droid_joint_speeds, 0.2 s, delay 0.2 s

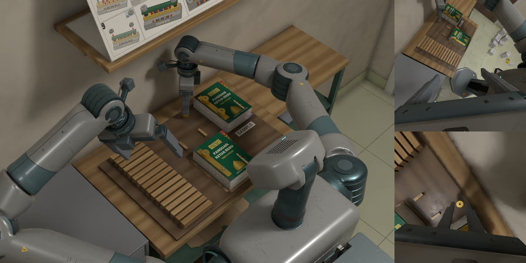R joints 80 34 -81 65 -99 90 -18, 751 -311 60, 0 0 -100, 75 -66 0, 34. L joints 108 42 -65 121 125 -86 41, 415 86 419, -4 -45 -89, -74 -59 33, 128. Torso joints 732. Base. Camera -319 631 1512, 49 -46 -74, -65 -76 5

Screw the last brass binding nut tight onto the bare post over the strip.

[0.00, 0.00, 0.00, -0.01, 0.00, 0.00, -0.01, 0.73, 0.00, 0.00, 0.00, 0.00, 0.00, 0.00, 0.00, 0.00, 0.000, 0.000, 0.000, 0.00]
